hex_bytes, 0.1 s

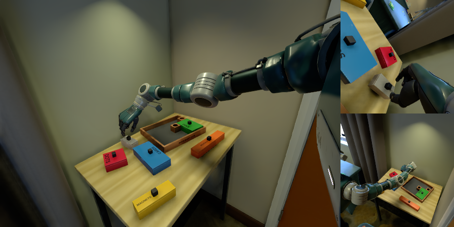R -232 371 668, -31 93 18, -62 -5 -79, 20, tips 15 22 124, 15 72 126, 6 43 74, -10 40 66, -21 39 60. Base. Camera 1211, -2 39 92, 100 6 0

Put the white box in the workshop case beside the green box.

7FD804808800800800CB2800800800800800800800800800800800800800800800800800800
